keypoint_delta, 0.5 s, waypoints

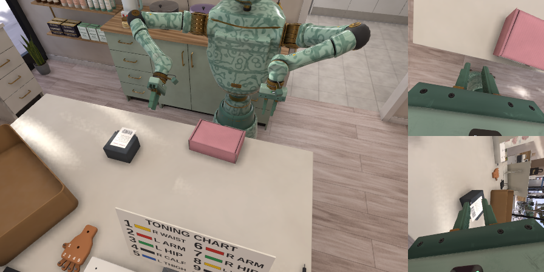R -244 756 837, -24 54 -80, -16 -84 -52, 26. L 279 755 794, -8 97 -24, -96 -1 29, 26. Base. Camera 938, -1 76 65, 100 1 0

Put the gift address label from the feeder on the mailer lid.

R393521509496490492497487496 L500500500 B500500500
